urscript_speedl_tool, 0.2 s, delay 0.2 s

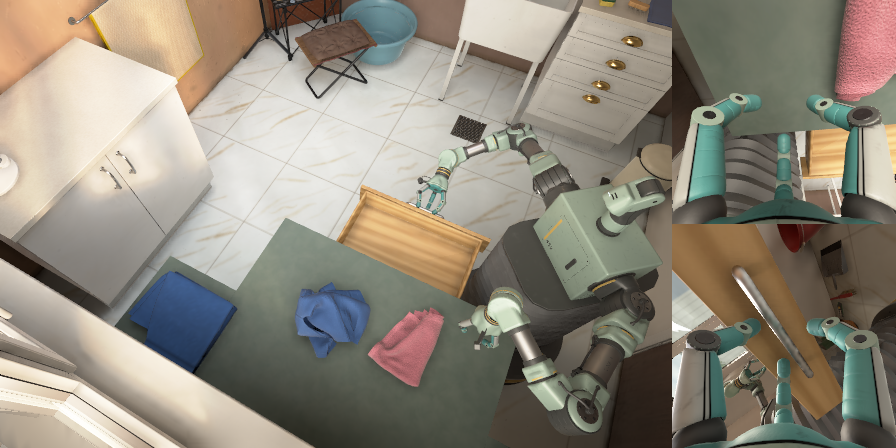R 377 1461 898, -44 34 -83, 85 47 -25, 60, tips 0 -38 147, 33 19 146, -33 19 146. L 440 1276 347, -1 100 0, -100 -1 5, 59, tips 0 37 147, 32 -18 147, -32 -19 146. Base. Camera 2183, 0 87 49, 100 0 0

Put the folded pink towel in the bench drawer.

speedl(in_tool([-0.027, -0.017, -0.048, -0.09, 0.17, 0.00]), a=5) # right
rq_move(145) # right
set_thumb([0.000, 0.000, 0.000]) # right
set_index([0.000, 0.000, 0.000]) # right
set_middle([0.000, 0.000, 0.000]) # right
speedl(in_tool([0.000, 0.000, 0.000, 0.00, 0.00, 0.00]), a=5) # left
rq_move(149) # left
set_thumb([0.000, 0.000, 0.000]) # left
set_index([0.000, 0.000, 0.000]) # left
set_middle([0.000, 0.000, 0.000]) # left
set_base([0.000, 0.000, 0.00])
